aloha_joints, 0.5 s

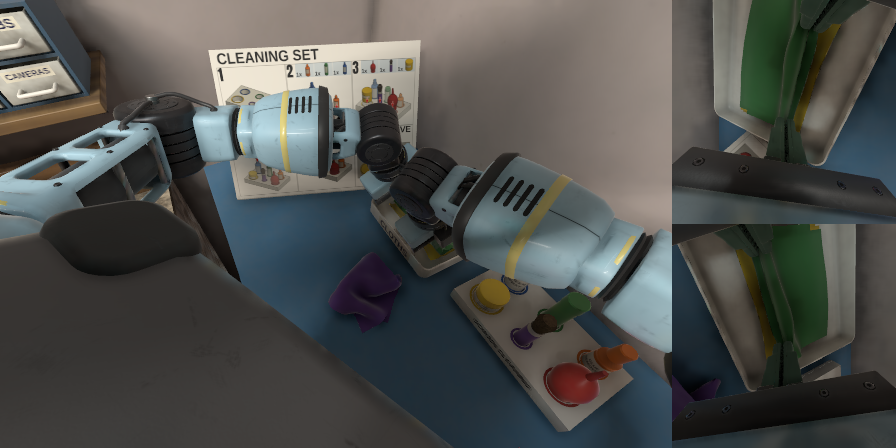R joints 113 -8 -101 69 64 -85 19, 561 76 24, 38 -18 -91, 81 -42 42, 2. L joints 100 40 -81 94 63 -65 -62, 618 180 23, 38 -19 -91, -80 42 -42, 2. Torso joints 370. Base. Head 36 52. Camera 188 44 484, 50 36 -79, 59 -81 0
[1.745, 0.706, -1.406, 1.637, 1.102, -1.135, -1.085, 0.02, 1.977, -0.148, -1.770, 1.205, 1.112, -1.482, 0.338, 0.02, 0.370, 0.000, 0.000, 0.000, 0.629, 0.908]

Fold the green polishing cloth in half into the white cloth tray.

[1.725, 0.725, -1.411, 1.664, 1.080, -1.121, -1.068, 0.00, 1.959, -0.154, -1.783, 1.215, 1.097, -1.484, 0.362, 0.00, 0.370, 0.000, 0.000, 0.000, 0.627, 0.908]
